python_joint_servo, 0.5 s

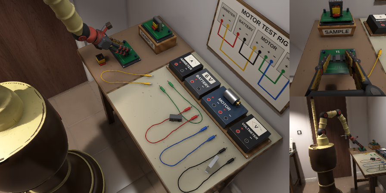R joints -17 16 57 88 -139 29 -17, 667 103 898, 69 -12 -71, -17 -99 0, 54. Torso joints 304. Camera 120 -702 1851, 37 43 -83, 75 -66 -1
arm.servo_j([-0.296, 0.282, 0.992, 1.540, -2.431, 0.509, -0.304])
arm.gripper.move(0.054)
torso.move(0.304)

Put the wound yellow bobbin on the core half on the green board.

arm.servo_j([-0.297, 0.281, 0.996, 1.539, -2.436, 0.512, -0.301])
arm.gripper.move(0.070)
